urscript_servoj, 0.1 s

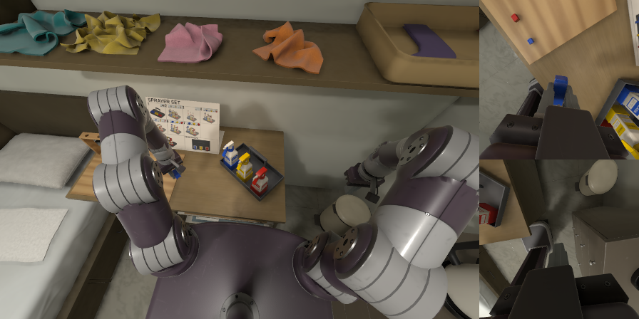R joints 32 -6 57 91 0 38 -33, 334 -361 292, 1 0 -100, 1 -100 0, 0. L joints 26 33 29 100 -2 17 25, 384 348 179, 0 1 -100, 76 -65 -1, 22. Torso joints 833. Base. Camera 12 8 916, 55 6 -84, 11 -99 0
servoj([0.5651, -0.1124, 0.9993, 1.5913, 0.0031, 0.6548, -0.5759]) # right
rq_move(255) # right
servoj([0.4516, 0.5845, 0.5140, 1.7378, -0.0300, 0.3033, 0.4361]) # left
rq_move(196) # left
set_torso([0.833])
set_base([0.000, 0.000, 0.0000])

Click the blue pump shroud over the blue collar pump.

servoj([0.5660, -0.1123, 0.9991, 1.5912, 0.0054, 0.6552, -0.5787]) # right
rq_move(254) # right
servoj([0.2880, 0.5267, 0.4982, 1.7701, -0.0024, 0.3469, 0.2766]) # left
rq_move(255) # left
set_base([0.000, 0.000, -0.0002])
